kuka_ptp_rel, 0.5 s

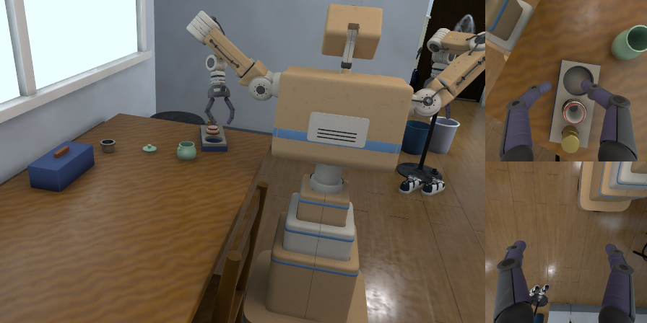R joints 156 43 -139 106 -84 43 45, 335 -382 193, -10 0 -100, 0 100 0, 126, tips 0 -74 146, 0 74 147. L joints 11 129 -21 129 -68 45 59, 132 452 109, -37 -22 -90, -50 87 -1, 47, tips 0 32 146, 0 -32 147. Torso joints 357. Base. Camera -1445 86 698, 89 15 -43, 20 -98 7

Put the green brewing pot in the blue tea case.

R: PTP_REL {A1 -0.33, A2 -0.54, A3 0.18, A4 -0.31, A5 0.15, A6 0.18, A7 0.22}
L: PTP_REL {A1 -0.65, A2 -0.16, A3 0.04, A4 -0.70, A5 -0.03, A6 -0.03, A7 -0.55}
L: GRIP(47.7)
SET_base({forward -13.2, left -39.7, turn_left 5.88})
